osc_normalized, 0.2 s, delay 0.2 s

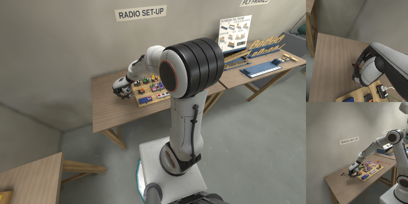R 541 235 98, -3 2 -100, 50 87 0, 0, tips 24 52 154, 26 82 156, 9 64 89, -15 61 79, -31 60 72. Base. Camera 12 139 715, 57 -15 -81, -25 -97 0

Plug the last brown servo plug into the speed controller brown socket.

[0.060, -0.250, 0.144, 0.004, 0.033, 0.126, 1.00, 0.000, 0.000, 0.000, 0.000, 0.000, 0.000, 0.000, 0.000, 0.000, 0.000, 0.000, 0.000, 0.000, 0.000, 0.000, 0.000, 0.000, 0.000]
